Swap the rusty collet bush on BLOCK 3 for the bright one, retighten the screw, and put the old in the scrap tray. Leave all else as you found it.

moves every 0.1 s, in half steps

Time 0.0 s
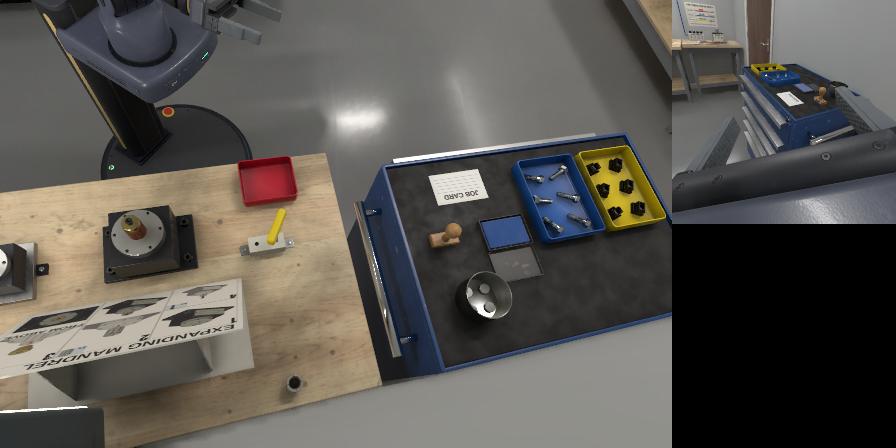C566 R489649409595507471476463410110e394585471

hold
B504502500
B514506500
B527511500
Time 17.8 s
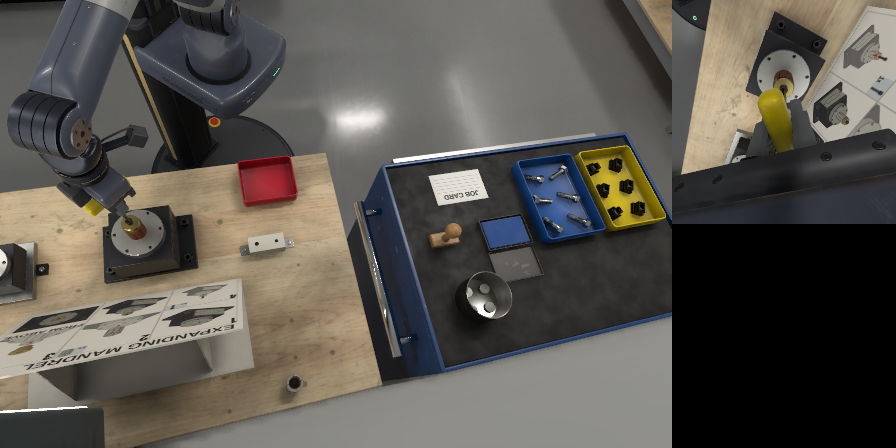C566 R429678327500600500587500451017e445595407

R502500500500390500500
R502500500500390500500
R502500500500392500500
R502500500498390500500
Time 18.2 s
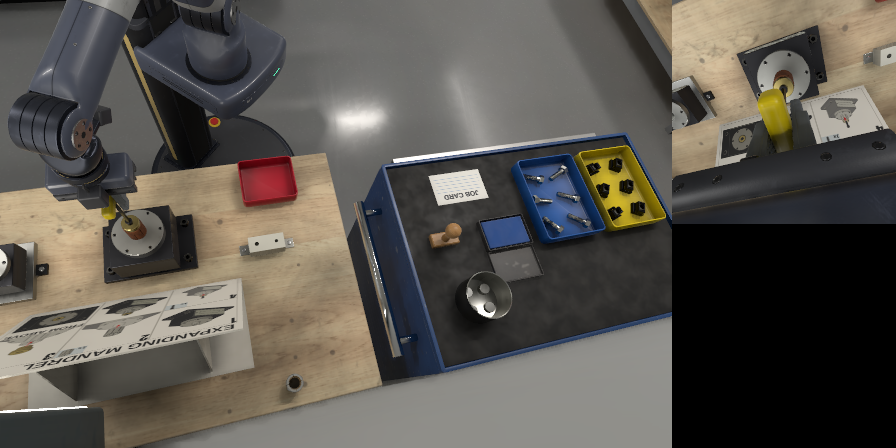C566 R429678327500600501595500531017e445595406

R502500500498392500500
R502500500500390500500
R502500500500388500500
R502500500500390498500
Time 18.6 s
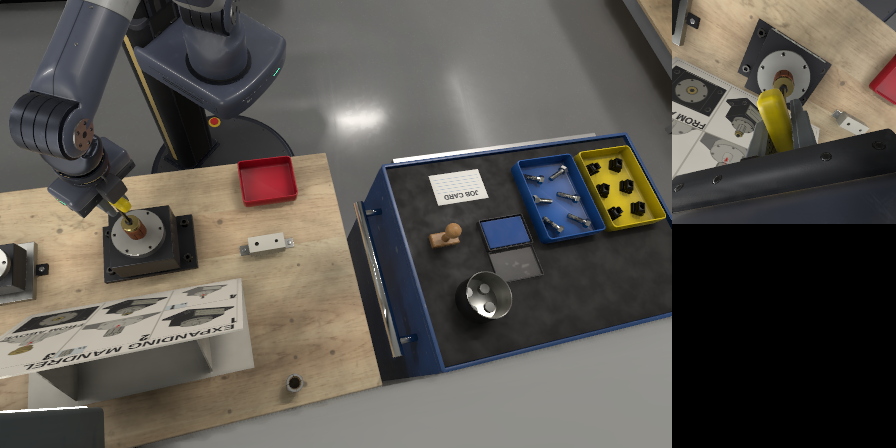C566 R429678327499600501541500591017e445595407

R502500500498390498500
R502500500498392498500
R502500500500388500500
R502500500500390500500
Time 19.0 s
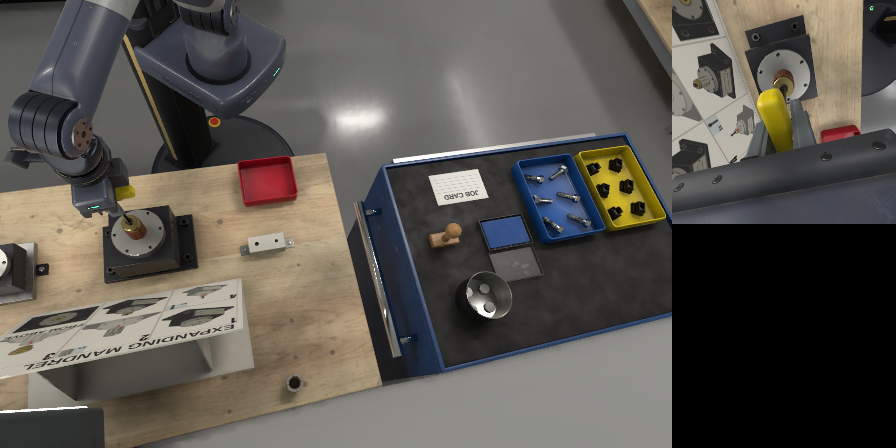C566 R429677327499600501461499592017e445595407

R502500500500390500500
R502500500500390498500
R502500500500400498500
R502496500
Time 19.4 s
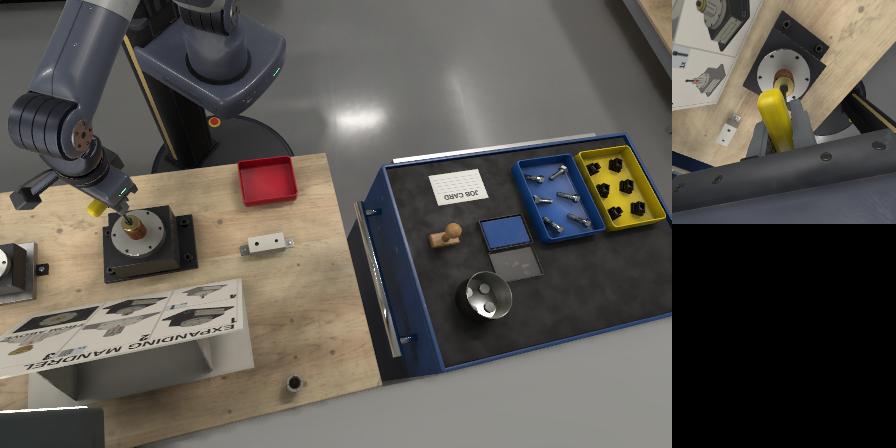C566 R429677327500600501409499542017e445595406

R502492500498496500500
R502488500498510500500
R500486500498512498500
R498492500498546498500
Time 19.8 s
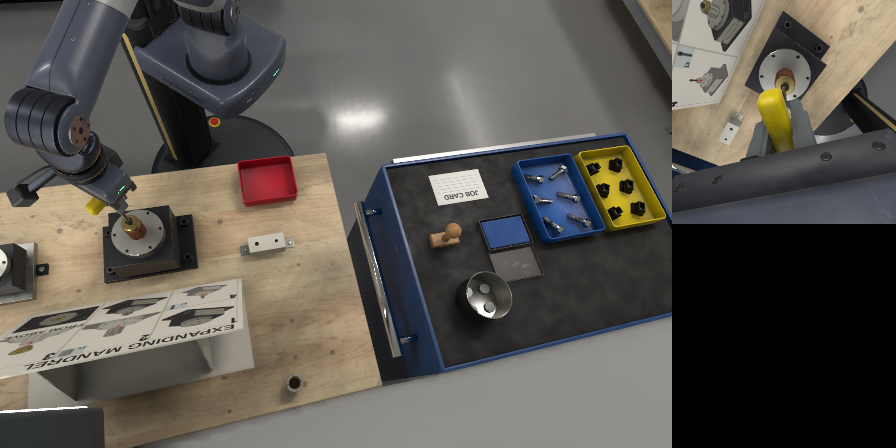C566 R429675327500600500414500550017e445595407

R498498500500586500500
R500500502500604500500
R502498502500606500500
R502498502500606500500
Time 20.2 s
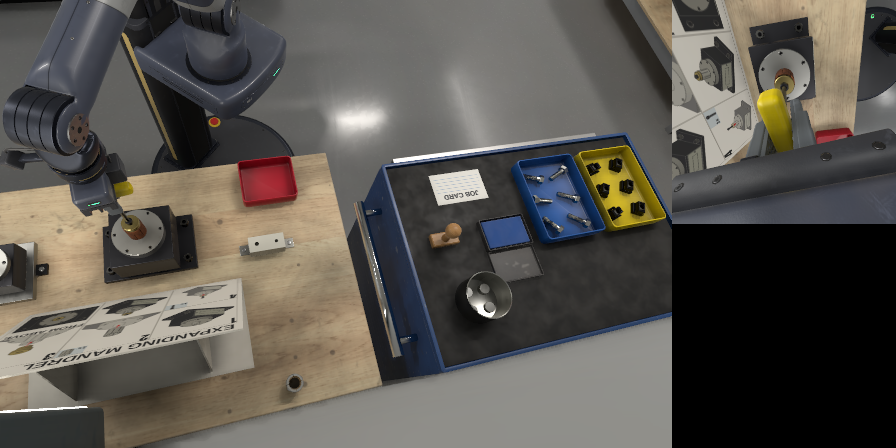C566 R429675327500600500473500596017e445595407

R502500500500606500500
R500500500500606500500
R500498502500606500500
R500498502500606498500
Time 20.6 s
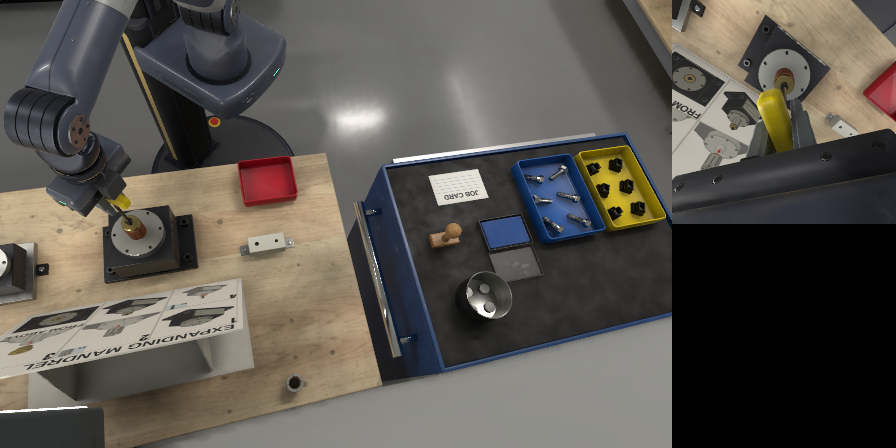C566 R429675327500600500550500587017e445595407

R500498502500608498500
R500500502500608500500
R502500502500606500500
R502498500500606500500
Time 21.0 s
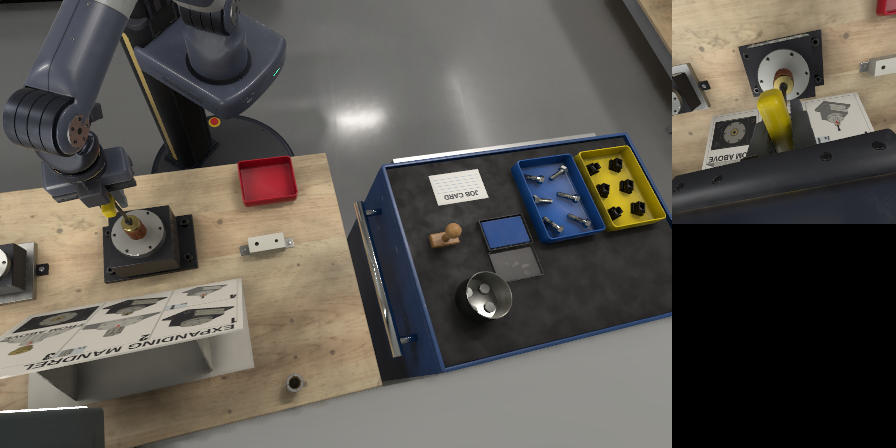C566 R429676327500600500597500523017e445595407

R500498500500608500500
R500498502498606500500
R500498502498606500500
R500498502500606500500
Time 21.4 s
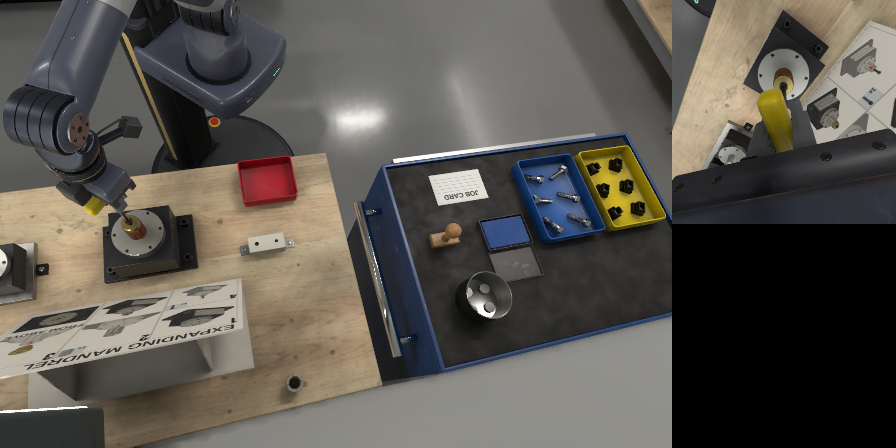C566 R429675327500600500584500446017e445595407

R500500500500608498500
R502500500500606500500
R502498502500606500500
R502498502498606500500
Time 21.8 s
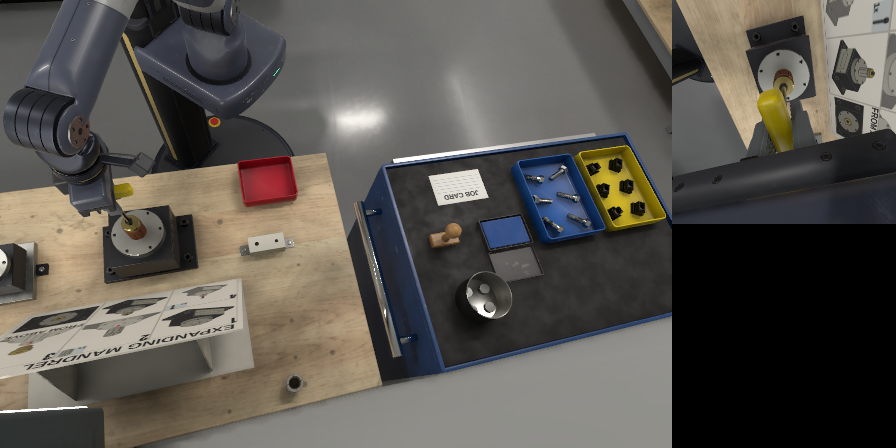C566 R429675327500600500519500402017e445595407

R500498502498608500500
R500500502500606500500
R500500500500606498500
R500498500500608500500
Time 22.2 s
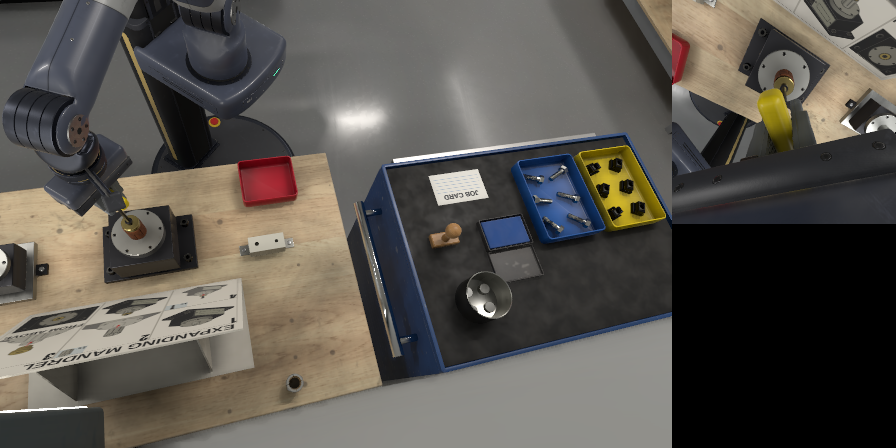C566 R429676327500600500443500418017e445595407

R500498502500600500500
R502502502498562500500
R500504502498522500500
R500506500500504500500
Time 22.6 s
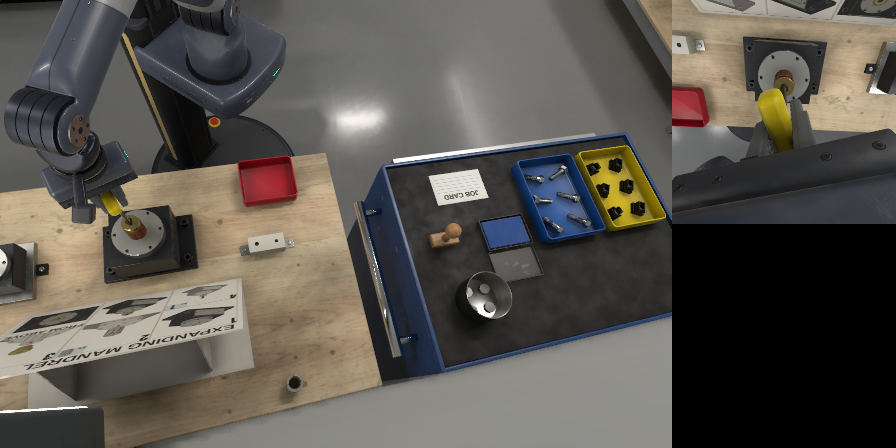C566 R429676327500600500416500445017e445595407

R500506500
R502506502
R502510502
hold
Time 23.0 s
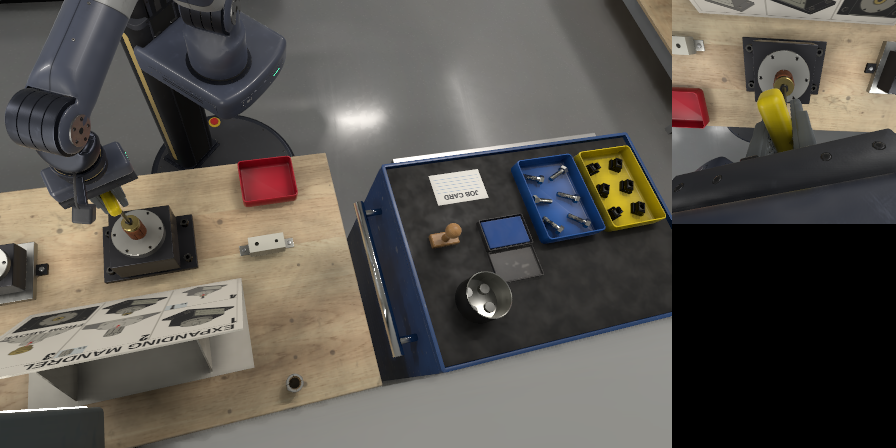C566 R429676327500600499416500446017e445595407

hold
R502510500
R504510498
R504510500
R504510504
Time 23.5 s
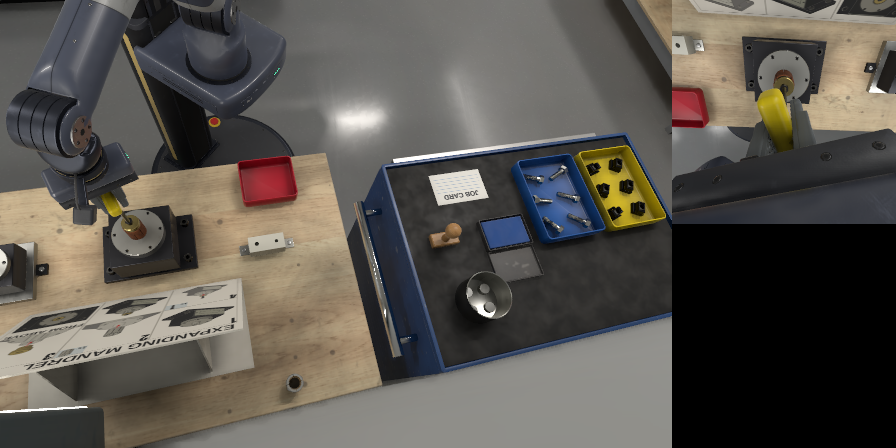C566 R429676327499600500416499446017e445595407

R502510504
R500510504
R498510504
R498510502
